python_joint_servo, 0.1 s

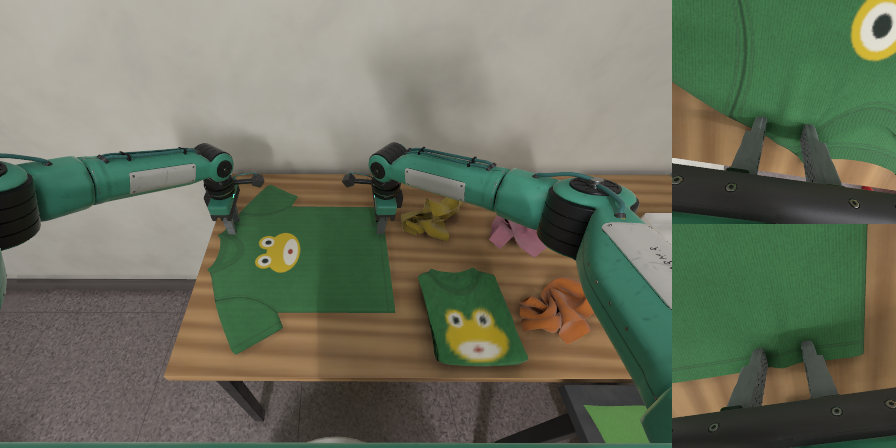R joints 74 18 -95 61 81 -74 -45, 707 -118 775, 0 0 -100, 100 0 0, 34. L joints 81 32 -110 66 93 -65 -56, 707 280 774, 0 1 -100, -100 -1 0, 34. Torso joints 642. Base. Head 0 49. Camera 134 1 1430, 66 0 -75, 0 -100 0
right.servo_j([1.284, 0.316, -1.655, 1.070, 1.405, -1.293, -0.784])
right.gripper.move(0.034)
left.servo_j([1.420, 0.563, -1.918, 1.144, 1.622, -1.129, -0.971])
left.gripper.move(0.034)
torso.move(0.642)
base.move(0.000, 0.000, 0.000)
head.move(0.002, 0.849)

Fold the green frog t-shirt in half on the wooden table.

right.servo_j([1.280, 0.314, -1.656, 1.068, 1.404, -1.290, -0.783])
right.gripper.move(0.029)
left.servo_j([1.416, 0.562, -1.918, 1.139, 1.623, -1.127, -0.975])
left.gripper.move(0.029)
